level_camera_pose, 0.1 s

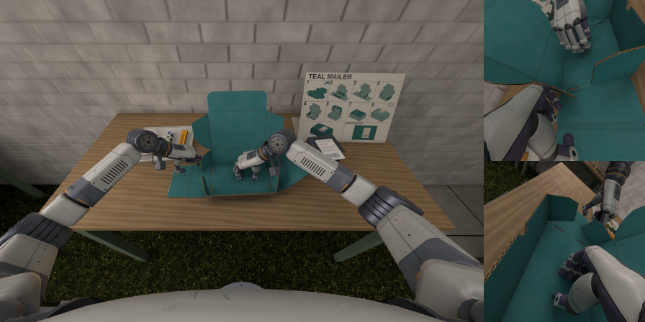R 20 569 397, 0 100 1, -99 0 12, 28, tips 15 24 124, 21 67 125, 4 67 125, -12 70 121, -28 72 109. L -206 560 432, 0 100 0, -86 1 -50, 28, tips 16 -17 107, 16 -76 108, 6 -44 74, -10 -40 66, -21 -39 59. Base. Head 0 50. Camera 1366, 0 76 65, 100 0 0
R505642349500600501401500512028t500500500i500500500m500500500r500500500l500500500 L449640358500600500414501450028t500500500i500500500m500500500r500500500l500500500 B500500500 E500500

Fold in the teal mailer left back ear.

R505645349500600500401500512013t500507499i499499500m500501500 L455639358500600500417501444029
